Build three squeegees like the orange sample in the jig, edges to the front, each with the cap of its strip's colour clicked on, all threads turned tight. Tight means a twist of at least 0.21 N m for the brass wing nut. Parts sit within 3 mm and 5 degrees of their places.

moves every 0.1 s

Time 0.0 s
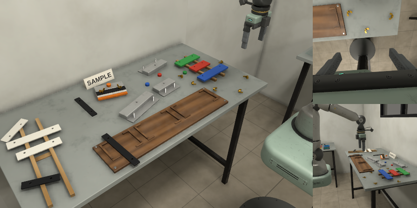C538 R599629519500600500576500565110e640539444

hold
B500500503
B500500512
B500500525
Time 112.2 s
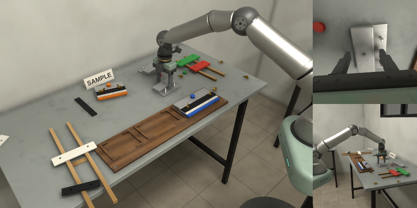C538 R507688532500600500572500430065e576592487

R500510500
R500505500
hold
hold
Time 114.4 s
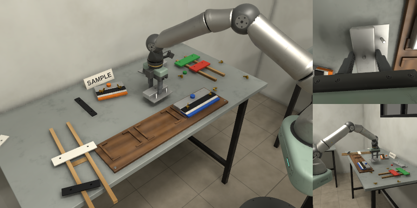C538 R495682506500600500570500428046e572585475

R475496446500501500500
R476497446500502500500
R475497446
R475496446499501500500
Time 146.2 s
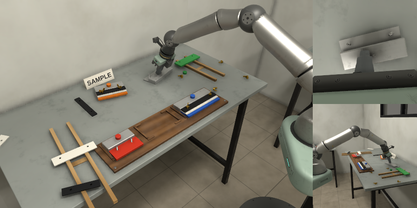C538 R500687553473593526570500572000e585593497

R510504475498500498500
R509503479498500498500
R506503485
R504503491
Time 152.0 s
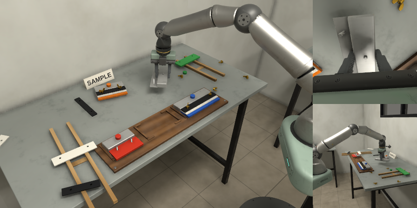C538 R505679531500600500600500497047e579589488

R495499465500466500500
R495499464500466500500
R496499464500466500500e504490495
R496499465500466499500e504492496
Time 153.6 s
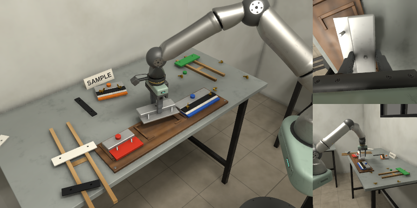C538 R498678469500600500451500587047e579579478

R498508480500481500500
R498510489500489500500
R499510496
R500506500500499500500
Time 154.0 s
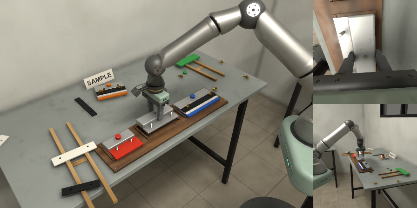C538 R497682464500600500436500577047e576582477

hold
hold
R500503498499500501500
R500506497498500502500
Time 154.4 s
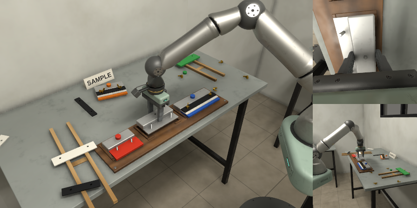C538 R497684463499600500435500576047e576582478

R500506498498500502500
R500504500
R501502502
R502501502
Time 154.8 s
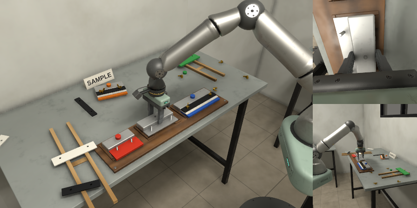C538 R497686463498600498435500576047e576583479

R502501501501500498500
R501502501502500497500
R498501501502500498500
R498500502
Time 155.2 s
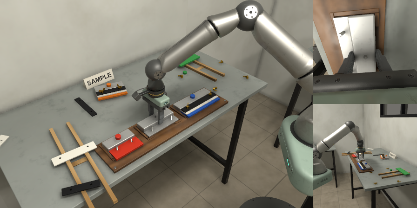C538 R497686464500600500435500576047e575584478

R499501501
R500503501
R500503500
R500503499
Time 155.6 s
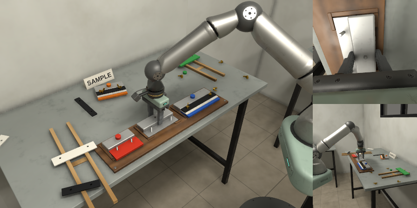C538 R497688464501600500435500576047e574584478

hold
hold
R500501500500500500510
hold
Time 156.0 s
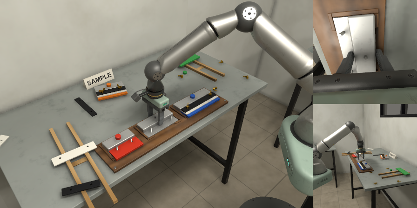C538 R497688464501600500435501576056e574585478

hold
hold
R500499500
R500493500
R501486502500501500500
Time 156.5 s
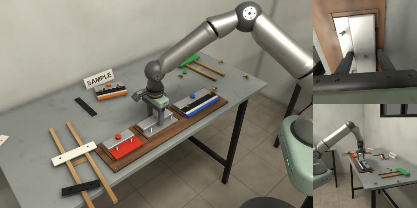C538 R497687464501600500435500576057e575584478

R504478512500505501500
R508476524499509501500
R513484538499515502500e522489516
R516494550499519502460
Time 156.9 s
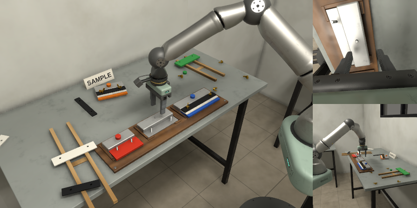C538 R500678474498600499447500585057e582579481

R518498557498521503460
R519499558498522504460
R520500559499522503473
R519500558500522503500
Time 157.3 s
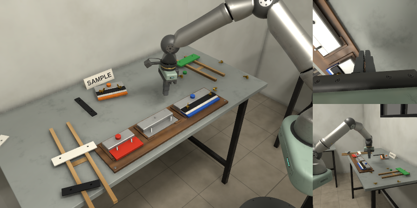C538 R509678500493600498477500597000e592577489

R518500559500522503500e519503517
R519499560500522504500e519505517
R519500559500522504500e516505515
R519499558500522503500e513506513
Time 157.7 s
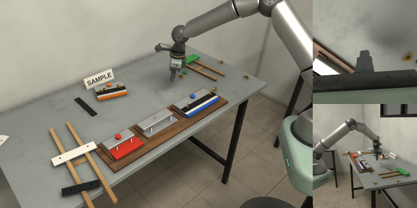C538 R517678526488599501511500599000e600578496

R519499559501522503500e511508513
R519500559502522503500e510510513
R519499559502522503500
R520499560502522503500
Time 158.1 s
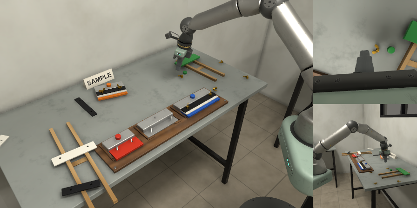C538 R526677552485599508544500590000e604583502

R519499560502522503500
R519500559502522503500
R519500557503521503500
R518499553503520502500
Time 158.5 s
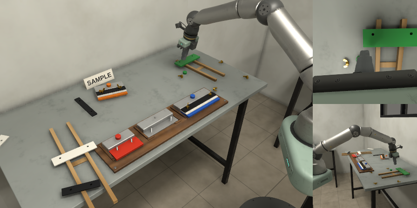C538 R535677579484597516571500570000e604592508

R515499544502517502500
R511500535502513501500
R508499523502509501500
R504500513501505501500
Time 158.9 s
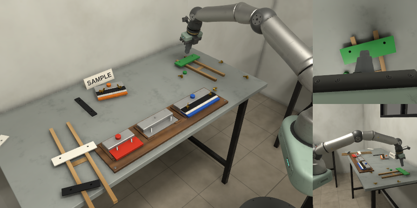C538 R540677594486597521585500553000e602601512

R503500507501502500500
hold
hold
hold
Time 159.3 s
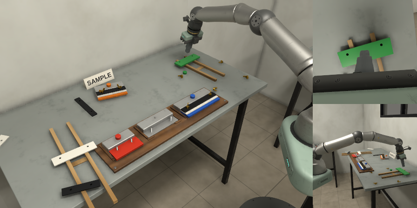C538 R541677596487597522585500552000e602602512

R499506500
R499513500
R499520501
R499522501
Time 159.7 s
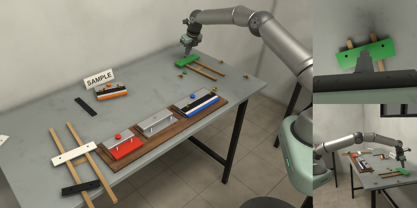C538 R540682596487597522585500552000e601605513

R499518501
R500511500
R500505500
R500502499
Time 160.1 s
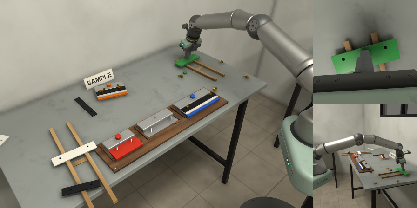C538 R540687596487597522585500552000e601608513

R503502497
R506502493e510489501
R512502487
R516502482
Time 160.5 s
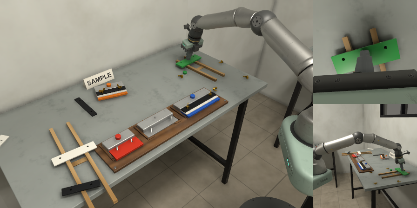C538 R543687594486596523585500552000e605602513

R518502481
R516502483
R512502487
R507502492
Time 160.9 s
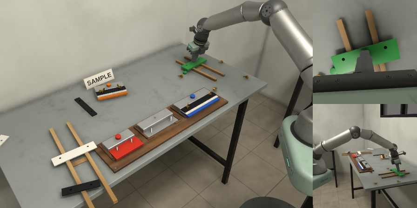C538 R549687586486596523585500552000e610592510

hold
R501502499
hold
hold
R500497499499501500500
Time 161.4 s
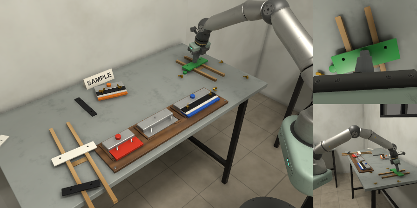C538 R550687586487597522586500552000e610591510

R500490499499503500540
R500483500499510499540
R501481500497518498540
R501486499495525499528
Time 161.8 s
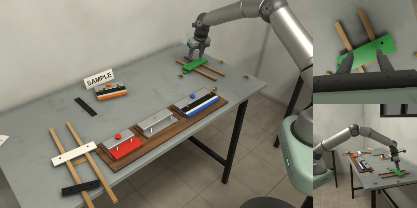C538 R550680585492597521594500533065e608589508

R502490499494530499500
R502492499494532499500
R501493498494532499500
R502493498494532500500
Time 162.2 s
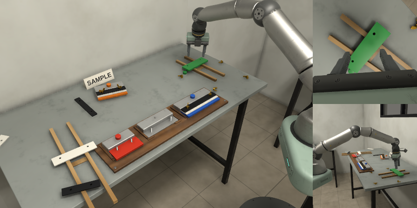C538 R551677585501599514600500491068e601592507

R501493498494532502500
R500493498494531503500
R500493499495530503500
R500494498496526502500
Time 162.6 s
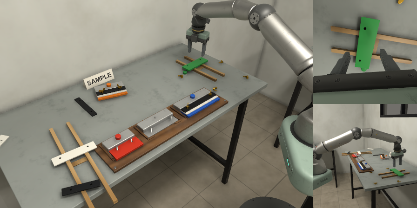C538 R551673584502600504581500442068e599596507

R500495498496521502500
R499497499497515502500e503504504
R500498501499509502500
R500499500500504501500
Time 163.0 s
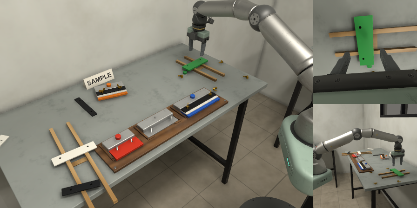C538 R551672584500600500568500426068e599597509

hold
hold
hold
R500506500
R500512500
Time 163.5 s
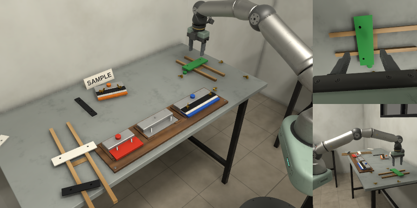C538 R551673583500600500568500426068e599597508

R501519500
R501524500
R500526500
R500524500
